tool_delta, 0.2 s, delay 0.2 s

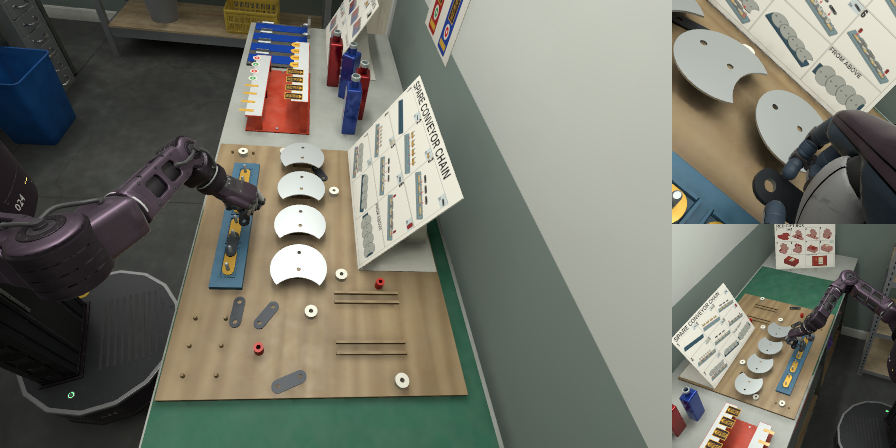R -143 619 509, 0 100 6, 100 0 9, 11, tips 14 22 91, 15 54 92, 5 38 53, -8 36 48, -18 35 44. Base. Camera 1527, 8 78 61, 99 -11 0

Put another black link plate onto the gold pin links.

R541477519500500504489t500507497i501491496m500500500r500500500l500500500 B500500500
